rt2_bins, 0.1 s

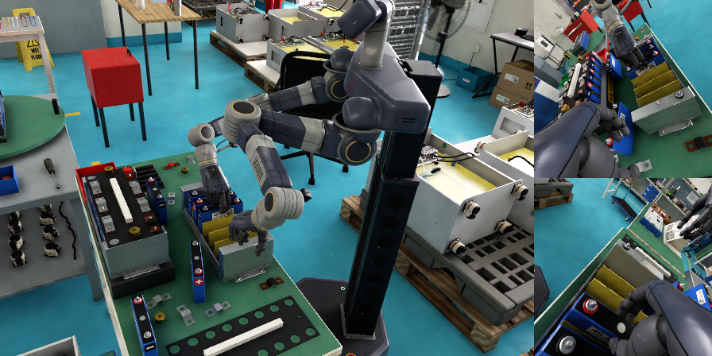R 451 119 113, -2 2 -100, -52 85 3, 24, tips 14 27 125, 23 66 126, 5 66 126, -10 43 56, -22 41 51. L 333 409 218, 0 0 -100, -71 71 0, 40, tips 15 -19 124, 24 -74 126, 6 -74 125, -10 -40 66, -21 -39 59. Base. Camera 290 1222 962, 1 -83 -55, -100 -5 6

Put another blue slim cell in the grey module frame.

0 128 128 128 128 128 128 230 128 128 128 128 128 128 128 128 128 128 128 128 128 128 128 128 128 128 128 128 128 148 128 128 128 128 128 128 128 128 128 128 128 128 128 128 128 128 128 128
